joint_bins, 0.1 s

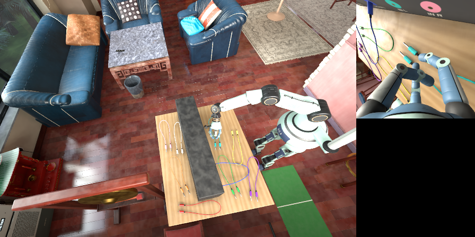R joints 19 56 66 -135 -63 -118, 634 -67 51, 17 58 -80, -24 -76 -60, 23, tips 0 28 103, 13 8 147, -13 8 147. Torso joints 304. Base. Camera 918 402 1254, -2 -52 -86, -98 20 -9

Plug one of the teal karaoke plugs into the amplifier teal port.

128 128 128 128 128 127 42 128 128 128 128 128 128 128 128 128 128 128 128 128
